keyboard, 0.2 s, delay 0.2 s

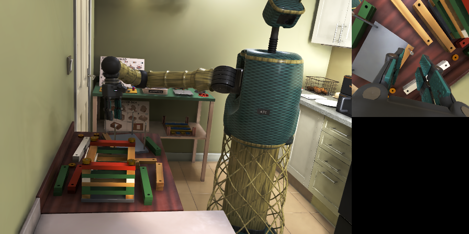R -254 434 1391, 10 98 -14, -75 -2 -67, 36. Base. Camera 626, 2 29 96, 100 -9 0

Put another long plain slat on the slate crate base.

> d7 r2 s21 k1 q8
